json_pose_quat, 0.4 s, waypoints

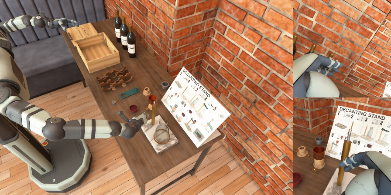R 594 -432 218, 1 63 -77, 100 -3 -1, 72, tips 12 -3 105, 20 81 105, 5 81 105, -8 33 55. L 485 269 421, 44 -88 -18, -90 -44 -2, 81, tips 13 10 103, 18 -89 104, 3 -89 105, -11 -90 102. Base. Camera 356 -956 1112, 31 54 -78, 88 -48 1
{"right": {"position": [0.594, -0.432, 0.218], "rotation": [0.237, -0.678, -0.653, -0.239], "gripper": 0.072, "thumb": [0.012, -0.003, 0.105], "index": [0.020, 0.081, 0.105], "middle": [0.005, 0.081, 0.105], "ring": [-0.008, 0.033, 0.055]}, "left": {"position": [0.485, 0.269, 0.421], "rotation": [0.331, 0.650, -0.410, 0.548], "gripper": 0.081, "thumb": [0.013, 0.010, 0.103], "index": [0.018, -0.089, 0.104], "middle": [0.003, -0.089, 0.105], "ring": [-0.011, -0.090, 0.102]}, "base": [0.000, 0.000, 0.000]}

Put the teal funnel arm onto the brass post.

{"right": {"position": [0.571, -0.380, 0.219], "rotation": [0.241, -0.453, -0.850, -0.120], "thumb": [0.013, -0.003, 0.105], "ring": [-0.008, 0.033, 0.056]}, "left": {"position": [0.485, 0.270, 0.421]}}
